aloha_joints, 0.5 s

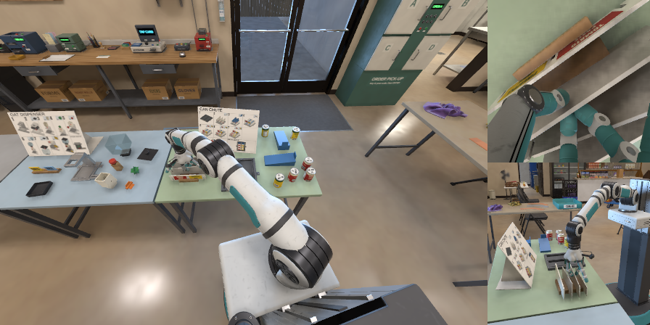R joints -28 70 47 0 63 41, 697 344 82, -1 0 -100, 98 -21 0, 11, tips 0 -13 147, 113 -36 129, 8 11 147, -8 11 147, -113 -36 129. Torso joints 718. Base. Camera 18 170 879, 61 -16 -77, -26 -97 0
[-0.494, 1.227, 0.825, 0.000, 1.093, 0.711, 0.07, 0.000, -0.013, 0.147, 0.113, -0.036, 0.129, 0.008, 0.011, 0.147, -0.008, 0.011, 0.147, -0.113, -0.036, 0.129, 0.718, 0.000, 0.000, 0.000]

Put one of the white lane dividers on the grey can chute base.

[-0.494, 1.233, 0.824, 0.000, 1.086, 0.710, 0.00, 0.000, -0.001, 0.143, 0.111, -0.036, 0.131, 0.002, 0.002, 0.143, -0.002, 0.002, 0.143, -0.111, -0.036, 0.131, 0.718, 0.000, 0.000, 0.000]
